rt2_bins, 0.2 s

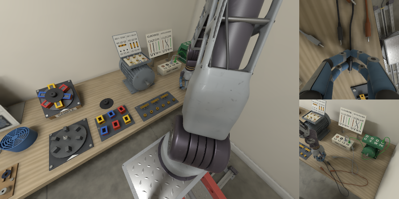R 602 -353 26, 1 -6 -100, -94 33 -3, 0, tips 18 -2 147, 18 10 147, -18 14 146, -18 -9 146. Base. Camera 294 148 524, 53 -35 -78, -55 -84 0

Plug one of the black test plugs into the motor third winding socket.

0 138 115 151 112 117 137 255 128 128 128 128 128 128 128 128 128 128 128 128 128 128 128
